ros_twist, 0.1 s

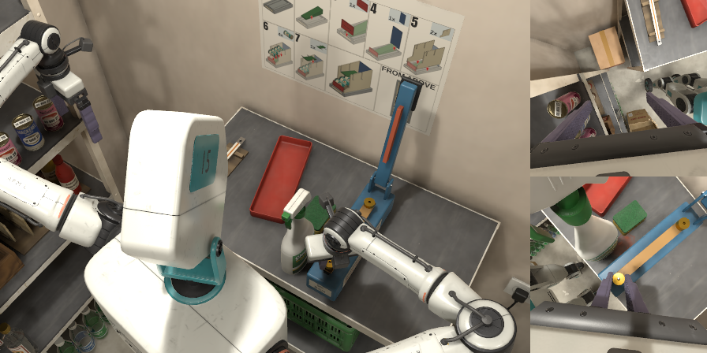R 385 -55 106, 16 19 -97, 78 -63 0, 27. L 206 589 272, 0 0 -100, 0 -100 0, 128. Camera -146 -395 1253, 43 43 -79, 67 -74 -4

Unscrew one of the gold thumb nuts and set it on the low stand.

right_twist: {linear: {x: 0.002, y: 0.002, z: 0.000}, angular: {x: 0.00, y: 0.01, z: 1.93}}
right_gripper: {position: 0.019}
left_twist: {linear: {x: 0.001, y: 0.000, z: 0.000}, angular: {x: 0.00, y: 0.00, z: 0.00}}
left_gripper: {position: 0.128}
